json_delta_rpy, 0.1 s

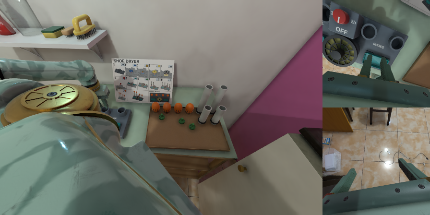R -203 -455 516, -41 -42 -81, -84 51 16, 110. L 132 568 942, 0 1 -100, 81 -58 -1, 22. Base. Head 50 49. Camera 110 60 1388, 43 50 -75, 76 -65 0

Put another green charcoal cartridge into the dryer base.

{"left": {"position": {"x": 15.9, "y": -15.4, "z": -1.1}, "rotation": {"roll": -0.1, "pitch": -0.1, "yaw": -1.0}}}
